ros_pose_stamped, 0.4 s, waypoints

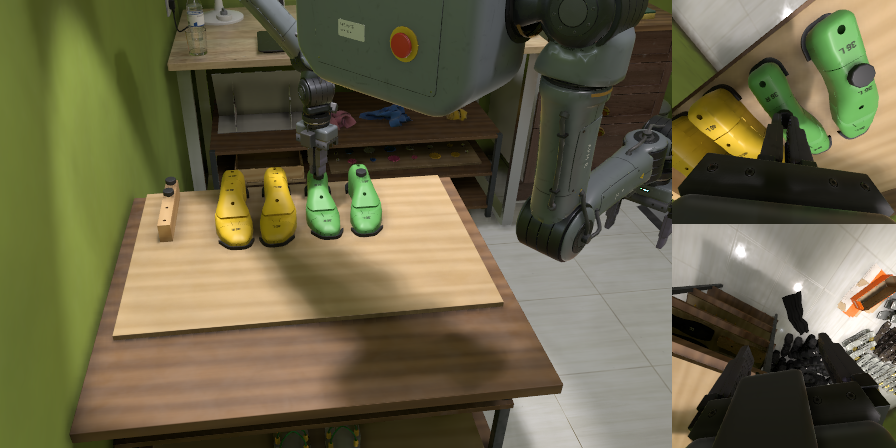R 425 -277 161, 0 0 -100, 0 -100 0, 94. L 232 438 120, 0 0 -100, 12 -99 0, 10. Base. Camera -768 -568 892, 61 57 -55, 68 -73 -1
right_pose: {position: {x: 0.4250, y: -0.2766, z: 0.1615}, orientation: {x: -1.000, y: 0.000, z: 0.000, w: 0.000}}
right_gripper: {position: 0.0940}
left_pose: {position: {x: 0.2322, y: 0.4381, z: 0.1198}, orientation: {x: 0.998, y: 0.059, z: -0.001, w: 0.001}}
left_gripper: {position: 0.0103}
base: {forward: 0.0000, left: 0.0000, turn_left: 0.000}

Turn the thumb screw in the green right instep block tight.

right_pose: {position: {x: 0.4246, y: -0.2765, z: 0.1617}, orientation: {x: -1.000, y: 0.000, z: 0.000, w: 0.000}}
left_pose: {position: {x: 0.2333, y: 0.4371, z: 0.1194}, orientation: {x: 0.879, y: 0.477, z: 0.000, w: 0.001}}
base: {forward: 0.0001, left: 0.0002, turn_left: -0.001}
